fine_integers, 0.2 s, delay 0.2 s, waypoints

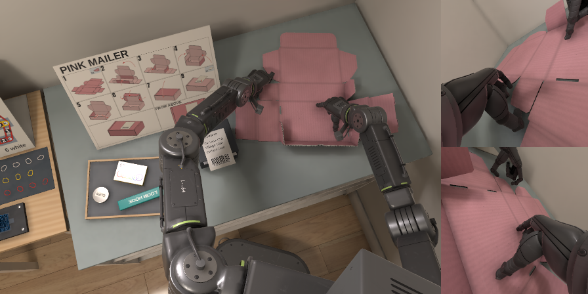R 622 -36 810, 1 0 -100, 72 70 0, 61, tips 12 -11 103, 12 89 104, 5 37 62, -8 34 56, -18 33 50. L 670 180 804, 15 -17 -97, -90 38 -21, 29, tips 8 -11 91, 13 -67 91, 5 -36 62, -8 -34 56, -18 -33 50. Base. Camera 110 186 1888, 29 7 -95, 25 -97 0
62234,-3582,81015,12156,28879,-15,6135,1185,-1139,10281,1206,8862,10385,517,3652,6244,-819,3412,5564,-1787,3296,5020,66985,17955,80419,-16929,25820,-3564,2857,827,-1061,9071,1327,-6707,9133,526,-3650,6249,-835,-3399,5564,-1813,-3280,5045,0,0,0

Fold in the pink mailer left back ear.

62064,-3727,79639,12144,28962,29,4637,1559,183,10571,1479,8176,10605,546,3651,6160,-831,3394,5574,-1803,3247,5004,67407,17303,82046,-17104,25738,-5267,2568,1911,-1392,9003,1374,-6629,9185,532,-3672,6147,-844,-3336,5529,-1863,-3286,5002,4,-9,0
